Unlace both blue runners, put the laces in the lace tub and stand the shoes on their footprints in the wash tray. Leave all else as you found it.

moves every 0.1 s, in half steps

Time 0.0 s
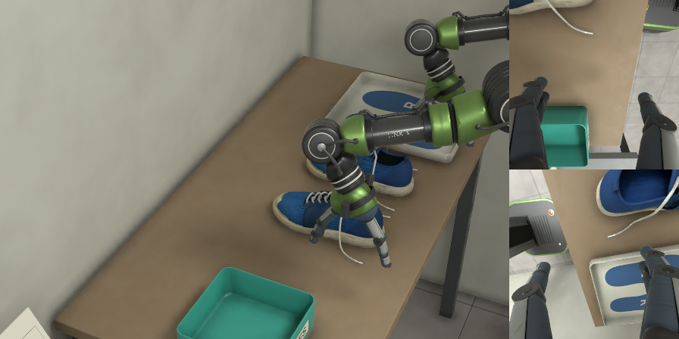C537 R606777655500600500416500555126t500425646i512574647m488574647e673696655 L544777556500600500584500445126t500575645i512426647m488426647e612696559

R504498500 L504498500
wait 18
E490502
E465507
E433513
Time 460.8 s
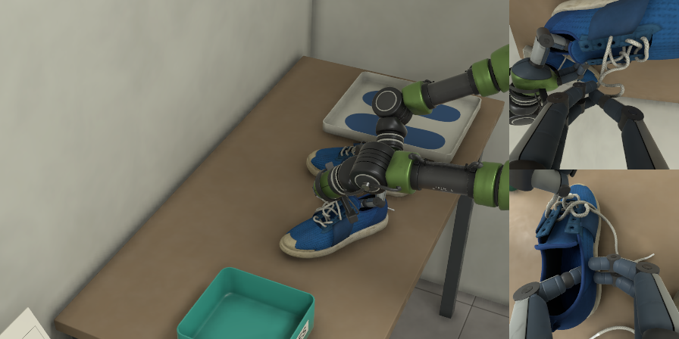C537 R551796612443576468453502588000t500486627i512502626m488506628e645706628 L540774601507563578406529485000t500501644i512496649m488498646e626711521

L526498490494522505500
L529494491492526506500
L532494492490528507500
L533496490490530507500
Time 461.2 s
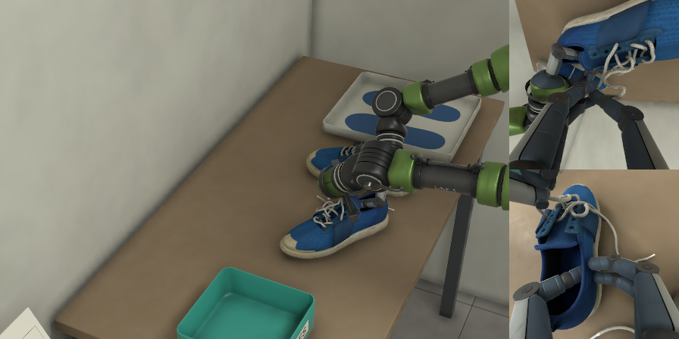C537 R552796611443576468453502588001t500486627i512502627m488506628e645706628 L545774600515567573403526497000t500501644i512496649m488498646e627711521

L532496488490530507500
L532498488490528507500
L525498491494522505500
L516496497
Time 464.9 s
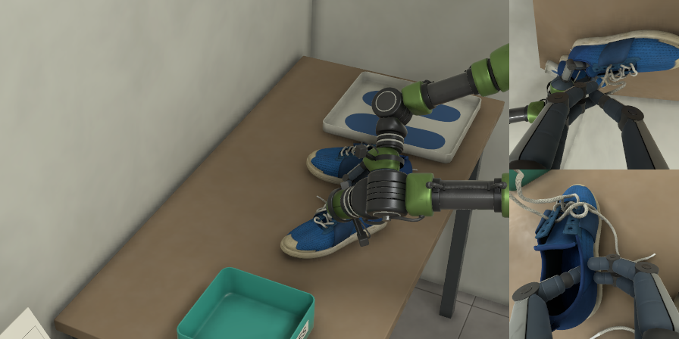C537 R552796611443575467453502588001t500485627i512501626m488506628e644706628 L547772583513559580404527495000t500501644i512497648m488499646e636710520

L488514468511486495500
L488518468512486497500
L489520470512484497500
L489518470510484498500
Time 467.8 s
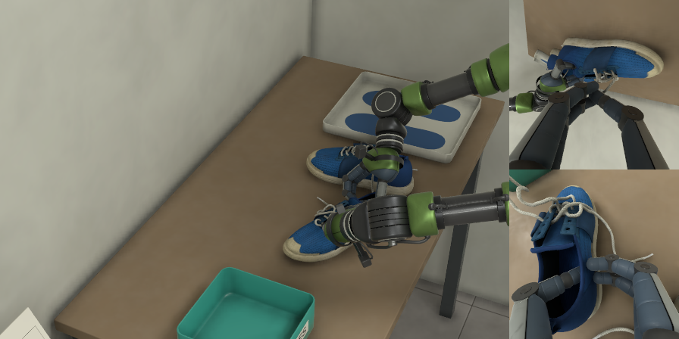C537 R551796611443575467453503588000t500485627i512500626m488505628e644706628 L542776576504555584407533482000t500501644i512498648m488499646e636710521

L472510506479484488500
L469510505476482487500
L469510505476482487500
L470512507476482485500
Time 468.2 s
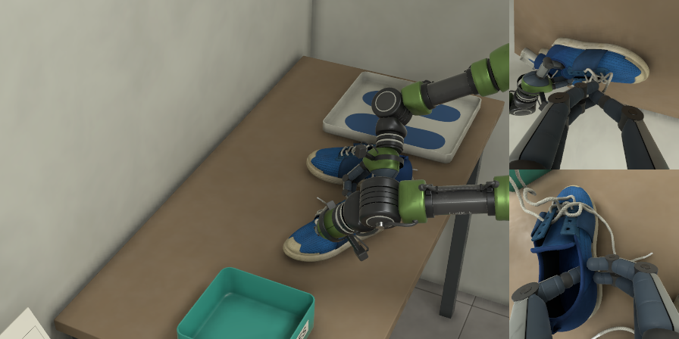C537 R552796611443575467453503588001t500485627i512500626m488505628e644706629 L538778576501564577412537470000t500501644i512498648m488499646e633710521

L471512509476482485500
L472514510476482485500
L474514512478482486500
L479510507482486490500
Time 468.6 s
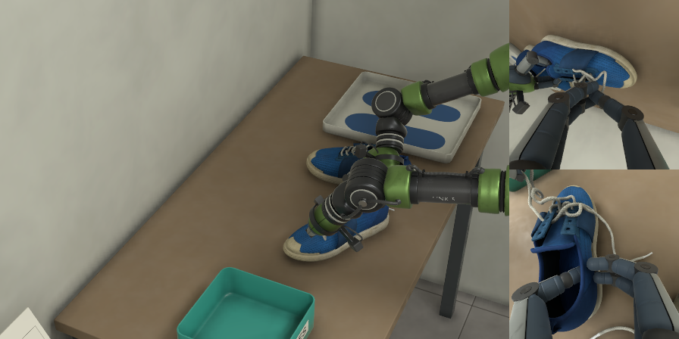C537 R552796612443575467453503588001t500485627i512500626m488506628e644706629 L533781578500573568419540457000t500501644i512498648m488499646e627711522

L486504502
hold
hold
hold
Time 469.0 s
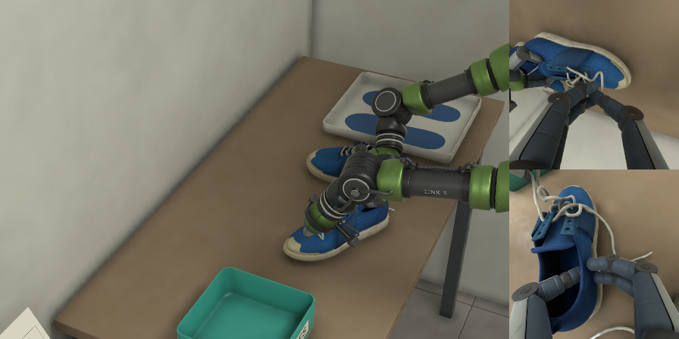C537 R552796612443575467453503588001t500485627i512500626m488506628e644706629 L531781578499576565422539452000t500501644i512498648m488499646e624711523

hold
hold
hold
L499498498
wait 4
L497498499
L495498498
L493496494
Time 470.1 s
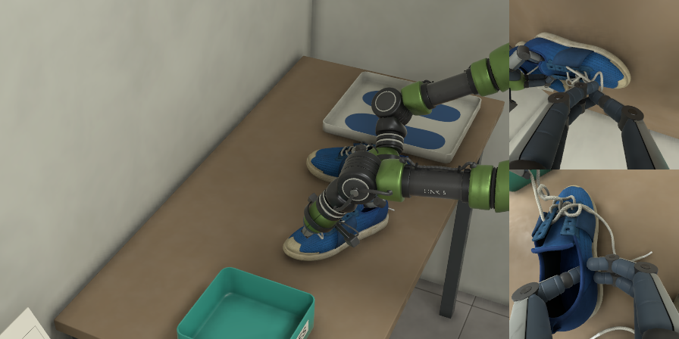C537 R552796612443575467453503588001t500485627i512500626m488506628e644706629 L531781578499576565422540452000t500501644i512498648m488498646e624711523

L492496493
L490496493
L490496492
hold
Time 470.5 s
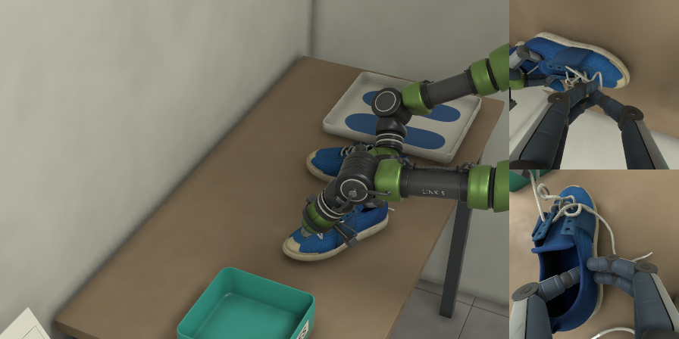C537 R551796611443575467453503588001t500485627i512500626m488506629e644706629 L530781577499576565422540452000t500501644i512497648m488498646e624711523

L493496494
hold
hold
L497496497
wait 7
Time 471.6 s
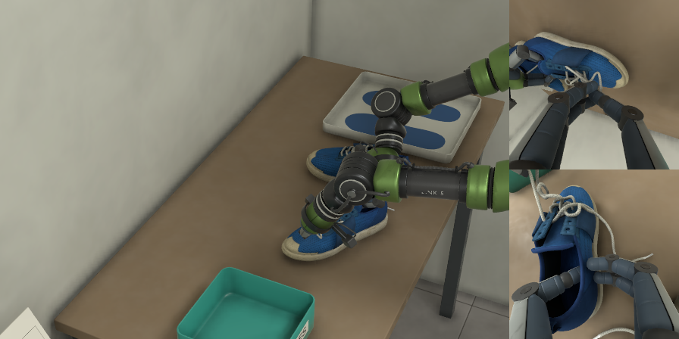C537 R551796611443575467453503588001t500485627i512500626m488506629e644706629 L530781577499576565422540452000t500501644i512497648m488498646e623711523

L503500501
L507502506t500485490i500515491m500512493
L510504508t500506498i500493498m500493499
L512506508t500523501i500481499m500482500
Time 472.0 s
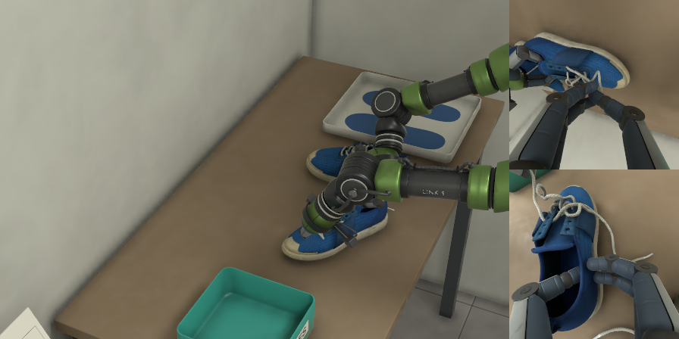C537 R551796611443575467453503588001t500485627i512500626m488506629e644706629 L530781577499576565422540452000t500501643i512497647m488498645e624711523

L510504507i500474500m500475501
Lt500527503i500479500m500473503
Lt500515501m500484501
L503500501t500507501m500494501
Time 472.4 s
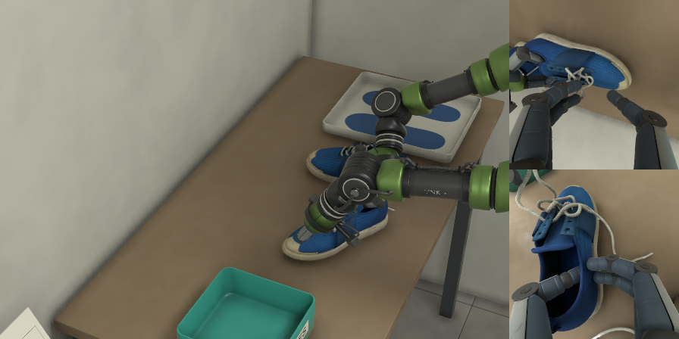C537 R551796611443575467453503588001t500485627i512500626m488506629e644706629 L531782578499576565422539452039t500529645i512473646m488472646e624711523

Li500498500
L502498499
L501486493
L502472484
L501462478
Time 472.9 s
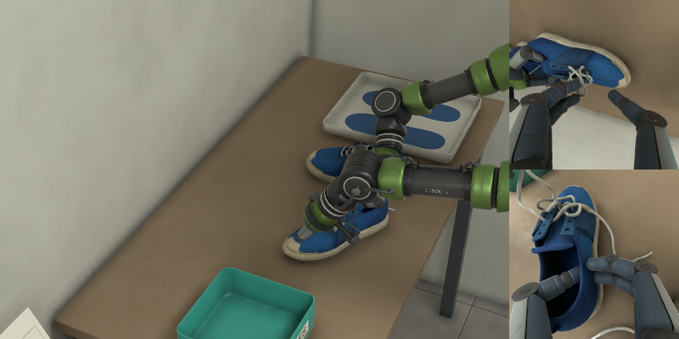C537 R552796611443575467453503588001t500485627i512500626m488506629e644706629 L531779577499576565422539452040t500529646i512472646m488472647e625711522

L502458475
L503458483496504495500
L504458500490508492500
L505460522482514484500
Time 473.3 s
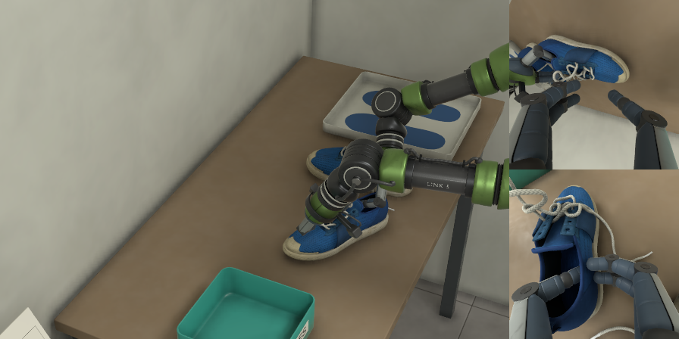C537 R552796611443575467453503588001t500485627i512500626m488506629e644706629 L532774574501578563422540453040t500529646i512472646m488472647e626711522

L507464541476518480500
L510472552470522476500
L511480559467524475500
L512496560466524474500
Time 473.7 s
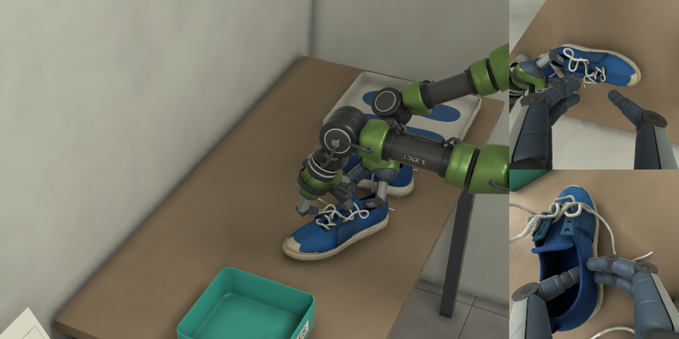C537 R552796612443575467453503588001t500485628i512500626m488506629e644706629 L534769582519586548421542455040t500529646i512472646m488472647e617711526

L512512560466524474500
L514526560466524474500
L512530556469524475500
L510522542477518482500
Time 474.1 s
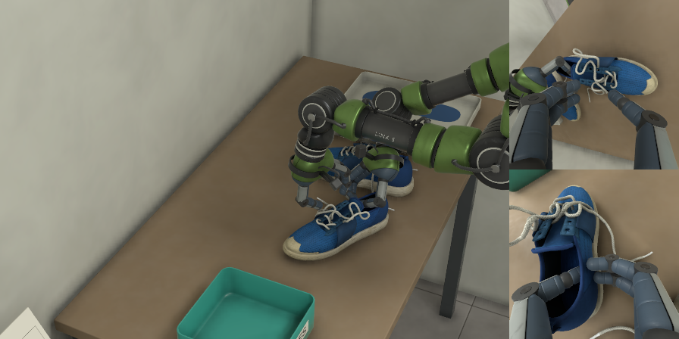C537 R552796612443575467453503588001t500485628i512500626m488506629e644706629 L536772590535589530422545457040t500529646i512472646m488472647e603708535

hold
hold
hold
hold
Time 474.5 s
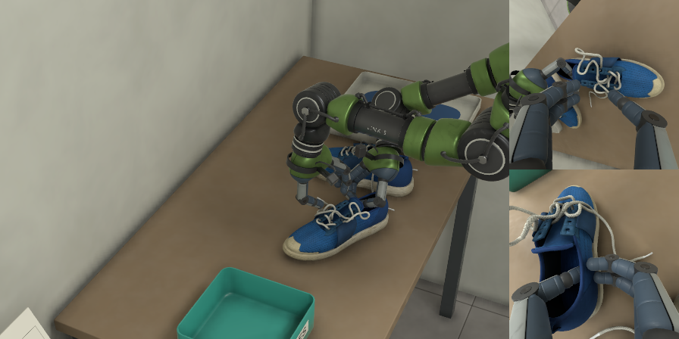C537 R552796612443575467453503588001t500485628i512500626m488506629e644706629 L537774593540589524422546458040t500529646i512472646m488472647e599706539

hold
hold
hold
hold
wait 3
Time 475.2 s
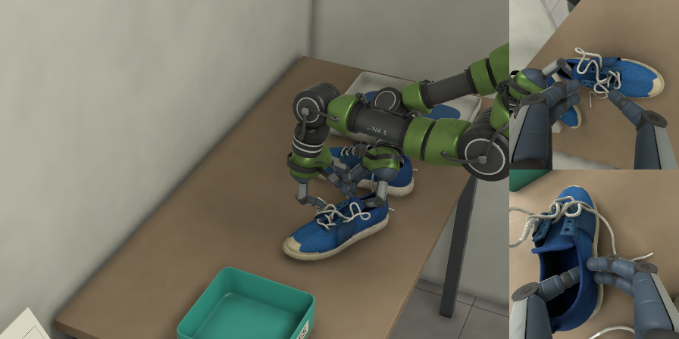C537 R552796612443575467453504588001t500485628i512500626m488506629e644706629 L537774593540589524422546458040t500529646i512472646m488472647e599706539

hold
hold
hold
hold
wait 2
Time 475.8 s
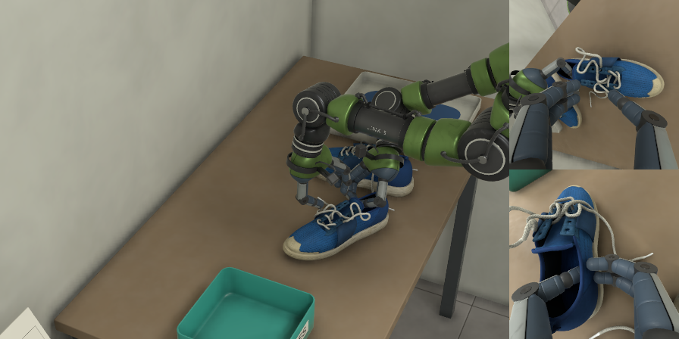C537 R552796612443575467453503588001t500485628i512500626m488506629e644706629 L537774593540589524422546458040t500529646i512472646m488472647e599706539

hold
hold
L484532490500498504500t500494500i500505500m500506500
L471560480501498508500
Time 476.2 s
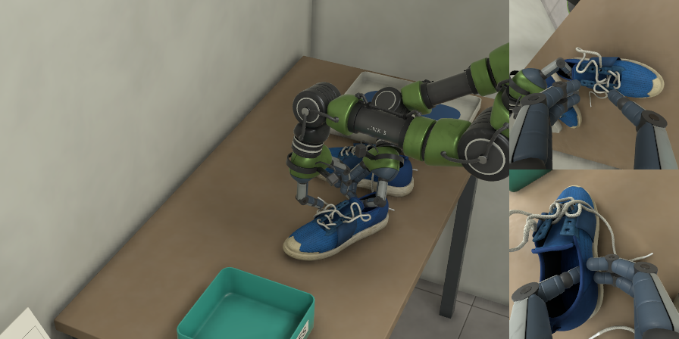C537 R552796612443575467453504588001t500485628i512500626m488506629e644706629 L536774593539589524422546458038t500528646i512473647m488473647e599706539

L470576476500498511500t500494500
L479574483t500494500i500505500m500506500
L495564494501500506500i500505500
L505552502i500505500
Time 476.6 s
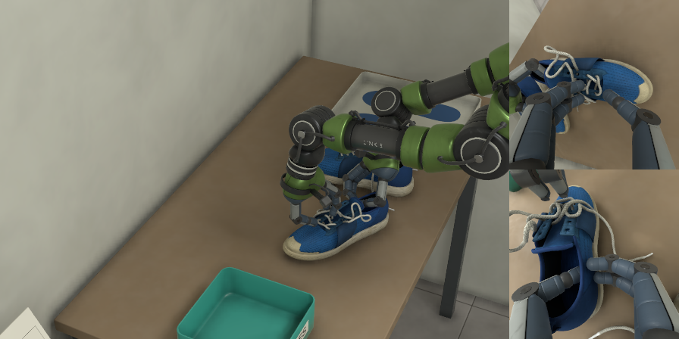C537 R552796612443575466453504588001t500485628i512500626m488506629e644706629 L532786590535590524420543458024t500521646i512479646m488480647e597706540

L509532505t500494498i500504499m500505498
L506516504t500499500i500501500m500501500
R503516497 Lt500502501
hold
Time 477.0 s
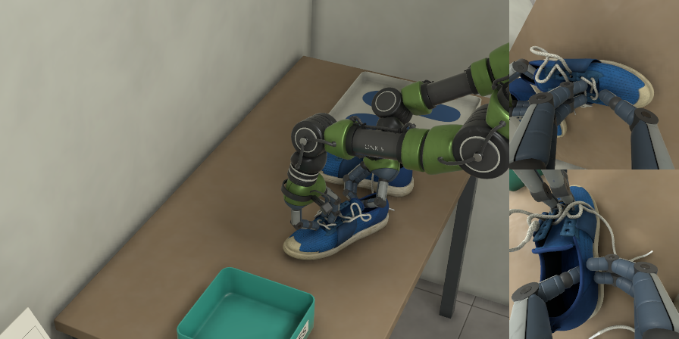C537 R552797612443575467453504588001t500484628i512500626m488506629e644706629 L533789591534591524419541458017t500516644i512482646m488482646e597706540

Lt500505502
hold
Lt500506502
Lt500499502i500505500m500505500
hold
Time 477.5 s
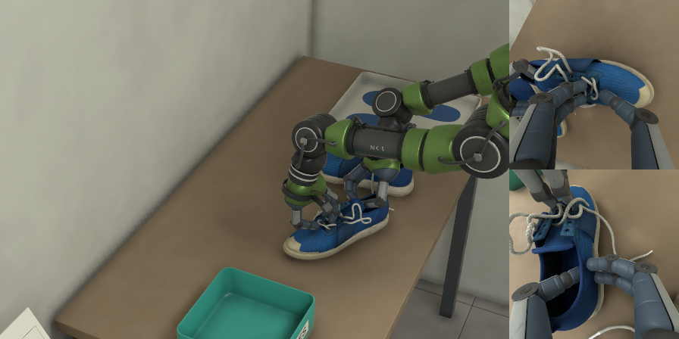C537 R552797612443575467453503588001t500484628i512500625m488506629e644706629 L533789591534591524419541458017t500516644i512482646m488483647e597706540

Lt500498501m500505500
Lt500497501i500505500m500507499
Lt500497501i500505500m500507499
Lt500497501i500505500m500507499
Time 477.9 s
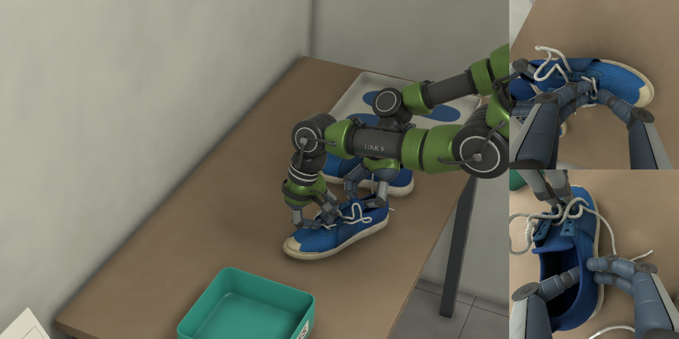C537 R552797612443575467453503588001t500484628i512500625m488506629e644706629 L533789591534591524419541458008t500512645i512488647m488485648e597706540

Lt500497501i500505500m500502499
Lt500496501i500505500
Lt500496501i500505500
Lt500496500i500506499
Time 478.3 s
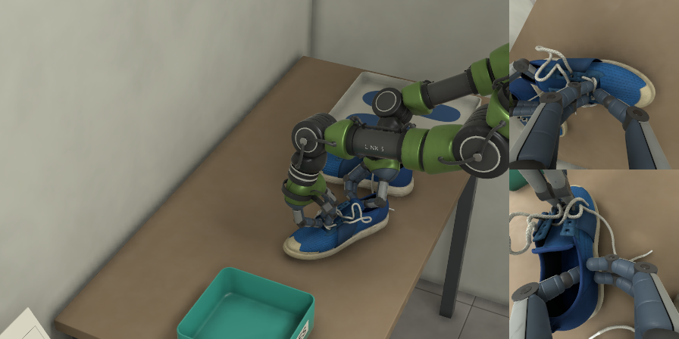C537 R552797612443575467453503588001t500484628i512500625m488506629e644706629 L533789591534591525419542458002t500508646i512492647m488486647e597706540

Lt500494500i500506500
hold
Li500506500
Li500507499
Lt500494497i500506498m500504499
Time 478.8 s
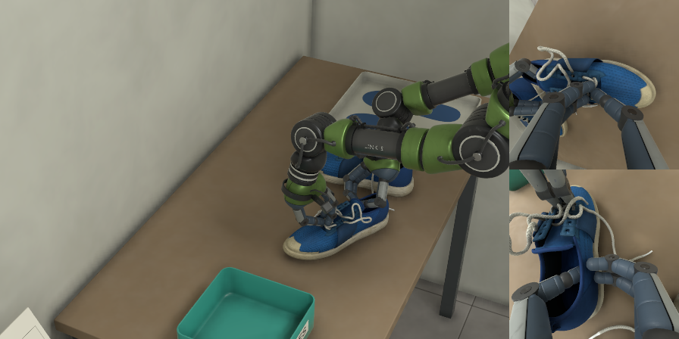C537 R552797612443575467453503588001t500484628i512500626m488506629e644706629 L533789591535591524420542458000t500504646i512493648m488486647e597705540

Lt500484491i500514493m500512495
Lt500475484i500521489m500520491
Lt500475483i500524487m500520490
Lm500517492
Lt500480486
hold
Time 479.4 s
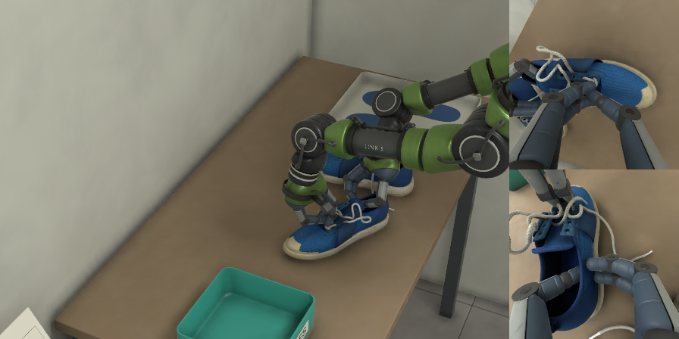C537 R552796612443575467453503588001t500484628i512500626m488506629e644706629 L533789591535591524420542458000t500496643i512494646m488493644e597705540

Lm500515493
Li500522489
hold
hold
hold
L503506497
L500502496
L500500496
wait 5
L501500497
L501500497
L501496497
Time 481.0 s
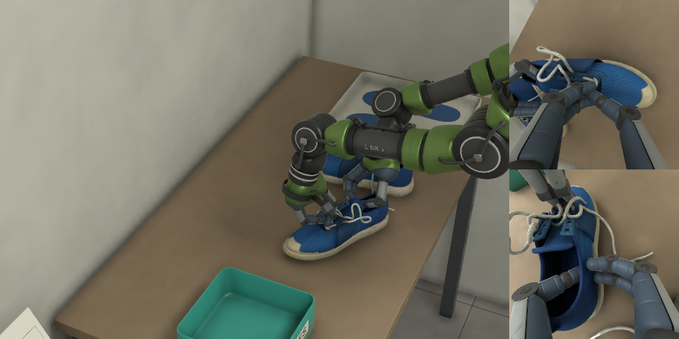C537 R552796611443575466453503588001t500484628i512500626m488506629e644706629 L533789591535591525420542458000t500496643i512494647m488493644e597706540

L500494496
L500492496
L500492496
L498490496
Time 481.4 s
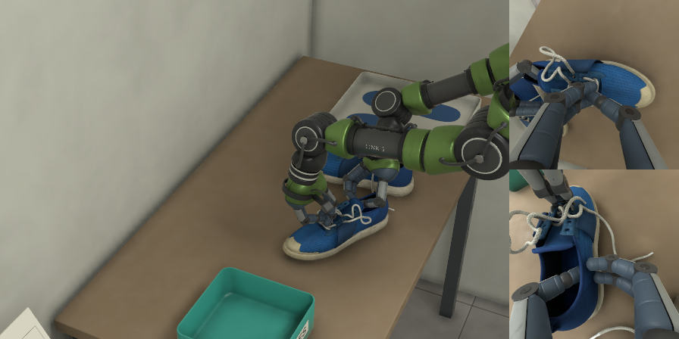C537 R552796611443575466453503588001t500484628i512500626m488506629e644706629 L533788590535591525420542458000t500496642i512496646m488493644e598706539

L499488498i500520489
L499486498
L501486497
L498488496
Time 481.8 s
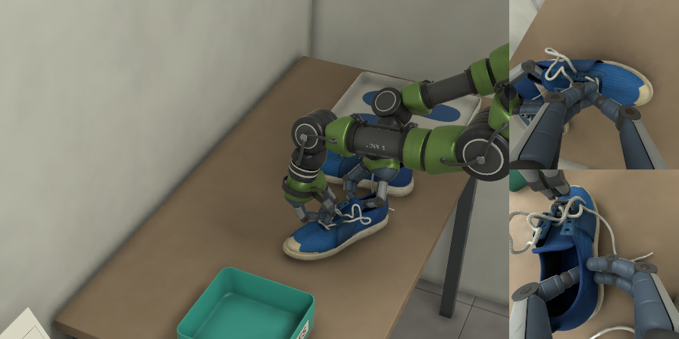C537 R552796612443575466453503588001t500484628i512500626m488506629e644706629 L533786590535591524420542458000t500496642i512497646m488493644e598706539

L499492498t500489493i500514493m500510496
Lt500495495i500510495m500506497
Lt500499498i500507497m500502499
Lt500502499i500504498m500499500
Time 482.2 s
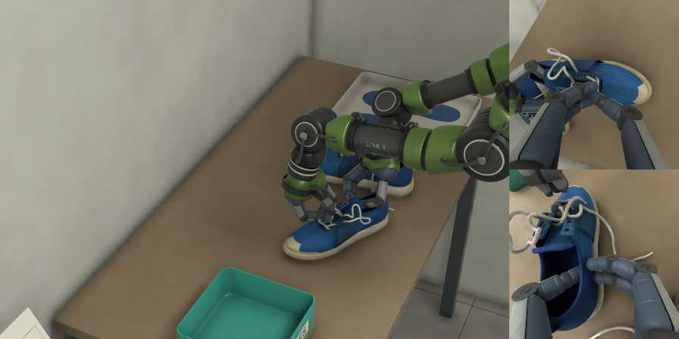C537 R552796612443575467453504588001t500484628i512500626m488506629e644706629 L533785589535591524420542458000t500499642i512497646m488493645e598706539

Lt500505501i500499500m500495501
Lt500505501
Lm500497501
hold
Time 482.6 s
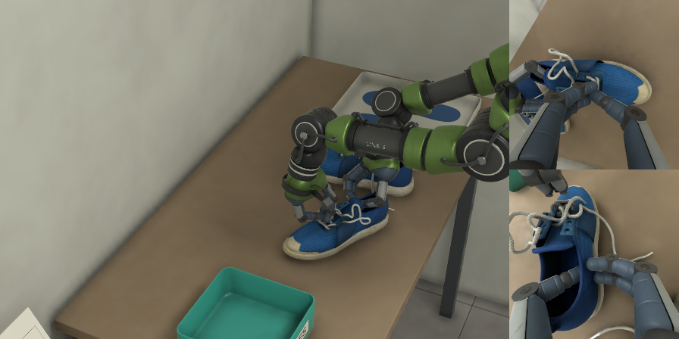C537 R552796612443575467453504588001t500484628i512500626m488506629e644706629 L533785589535591524420542458000t500502642i512496646m488489645e598706539

Lt500503501
hold
Li500498500m500501500
hold
Lt500503501i500498501
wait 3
Lt500500499i500501500m500501500
Lt500490494i500508495m500509496
Lt500481488i500516491m500516493
Lt500480487i500517490m500517492
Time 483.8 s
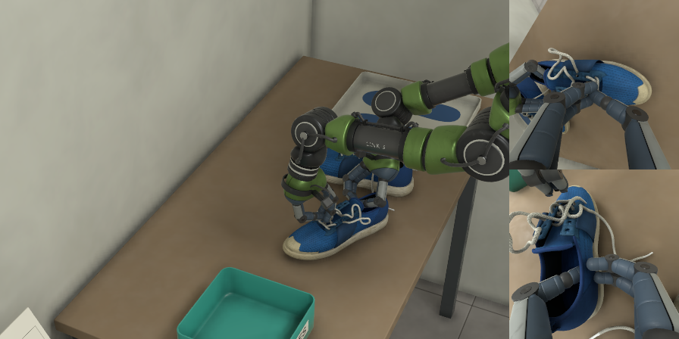C537 R552796612443575467453504588001t500484628i512500626m488506629e644706629 L533785589535591524420542458000t500501640i512497645m488494644e598706539

Lt500487492i500512493m500510495
L509482505t500497497i500504497m500503498
L518458510t500515503i500487502m500489502
L525438517501500497500t500527505i500480503m500480503
